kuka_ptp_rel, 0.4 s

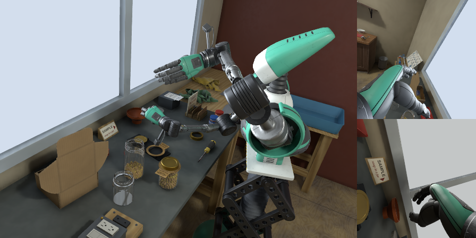R joints 30 6 -44 88 -63 -80 36, 588 -143 143, 42 -77 -47, 80 8 59, 28, tips 15 25 124, 24 68 125, 6 68 125, -10 40 66, -21 39 60. L joints 148 43 -102 125 -111 107 -16, 450 156 524, 86 -14 -49, -20 -98 -7, 96, tips 15 12 123, 21 -106 124, 4 -106 125, -13 -107 122, -28 -104 102. Torso joints 318. Base. Camera 230 1099 862, 13 -86 -49, -97 -21 11

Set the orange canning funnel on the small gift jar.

R: PTP_REL {A1 1.39, A2 3.93, A3 3.72, A4 -5.34, A5 4.19, A6 -1.69, A7 34.80}
R: GRIP(28.2)
L: PTP_REL {A1 0.09, A2 0.09, A3 0.05, A4 -0.04, A5 0.03, A6 0.00, A7 -0.14}
